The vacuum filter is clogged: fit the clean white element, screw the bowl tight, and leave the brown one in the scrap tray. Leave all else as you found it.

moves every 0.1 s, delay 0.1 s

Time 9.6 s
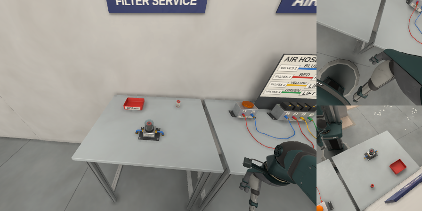C537 R571629286471582451542557570096t515488623i521606624m504606625e535537218

hold
B501500503
B502500511
B505500523
B508500535
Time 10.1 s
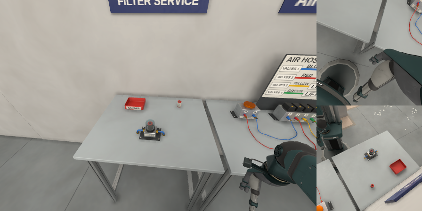C537 R571629286471582451542557570096t515488623i521606624m504606625e535537218

B510500546
B512501556
R499500500 B514501564
B516501571
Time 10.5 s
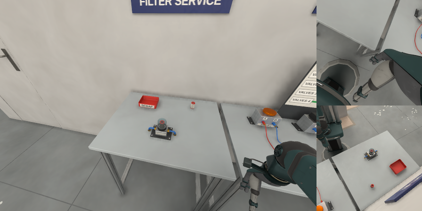C537 R571629286471582451542557571096t515488623i521606624m504606625e535537218

B517501576
B518501581
B518501583
B518502584
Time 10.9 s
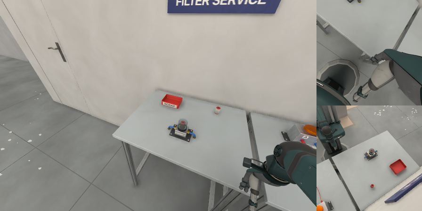C537 R570629286471582451542557570096t515488623i521606624m504606625e535537217

B518502583
B518501578
B517501573
B515501569
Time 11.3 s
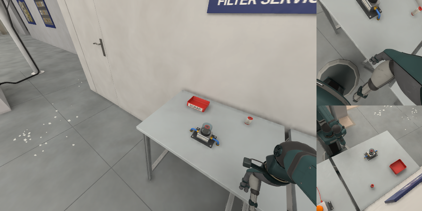C537 R570629286471582451542557570096t515488623i521606624m504606625e535537217

B513501562
B511501552
B509501541
B507501530
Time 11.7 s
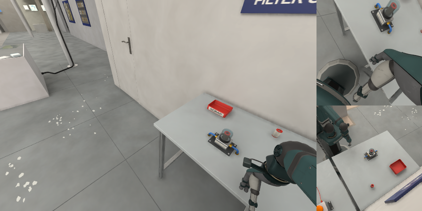C537 R570629286471582451542557570096t515488623i521606624m504606625e535537218

B504500518
hold
R501500499
hold
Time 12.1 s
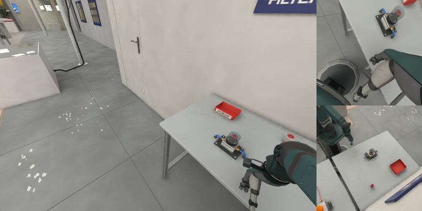C537 R571629286471582451542557570096t515488623i521606624m504606625e535537218

hold
hold
R504499509503505499500t500505501i500495501m500495500
R508497520506511497500
R512495533511518496500i500494501m500495500
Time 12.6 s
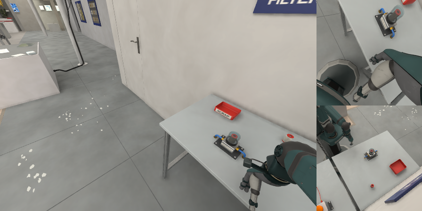C537 R571629287470583453544556570096t515489623i521604625m504605625e535537219

R515493542514523496500t500503501i500499500m500499500
R518489548517526497500t500509502i500495501m500498500
R521486552520528498500t500502500i500499500m500497500
R521483553522529499500t500506501i500496501
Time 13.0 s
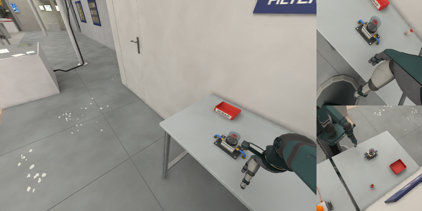C537 R577626304464591478567541562090t515495625i521599626m504601625e538536223

R521480552523528501500t500511501i500492501m500495500
R521477551523527503500t500497499i500501499m500499500
R520475549524526505500i500504499m500501500
R518475543522523505500
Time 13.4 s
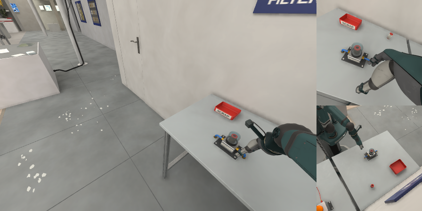C537 R586618327463591520587526541076t515504626i521592627m504596625e541535228

R515477536520519505500
R512482526515513504500t500499500
R508488517510509503500
R504493508506505502500
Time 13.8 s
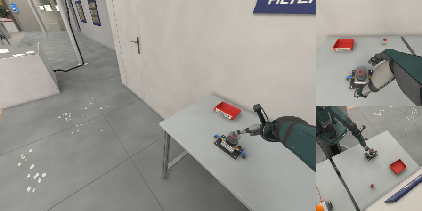C537 R593609343467578553594524523088t515495624i521598625m504598625e543535232

hold
R500500500
hold
R501501500500501501500
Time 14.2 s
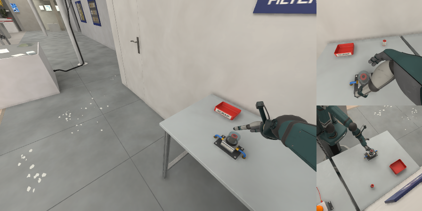C537 R594607345468575558595524520088t515495624i521598625m504598625e543535232

R502503501498507507500
R502506504496514515500
R503509507494523523500
R503511508491530527500
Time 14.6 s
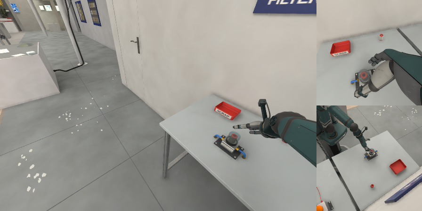C537 R595609347466572560592538507088t515495624i521598625m504598625e545535235

R503512508489535528500
R503513509488538526500
R502514509487539523500
R501516509486540520500
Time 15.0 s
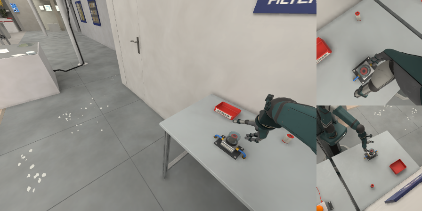C537 R596614350471569567562567458088t515495624i521598625m504598625e551537247

R500519509486542516500
R499523508486543513500
R498528506489539508500
R497531504493534504500
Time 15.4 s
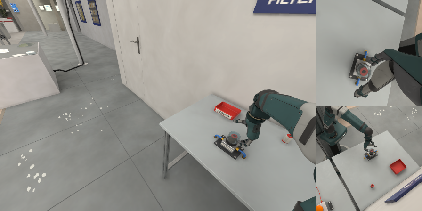C537 R597622353495577563510563423088t515495624i521598626m504598625e557541262

R498528502497526502500
R498521501499517500500
R499512500500509500500
hold
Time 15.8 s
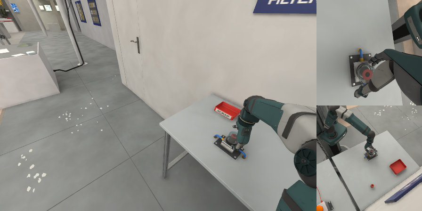C537 R597633354513580558482560422088t515495624i521598626m504598625e559545269

hold
hold
R499502499t500505500i500495500m500495500
R498505499500499500500
R498504500i500496500
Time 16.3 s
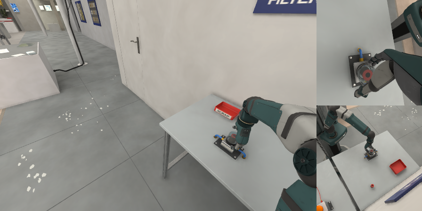C537 R597634354514580558481560422086t515496625i521597626m504597625e559545269

Rt500504500i500498500
R500500500t500511501i500493501m500496500
Rt500517501i500489501m500494500
Rt500503500i500497500
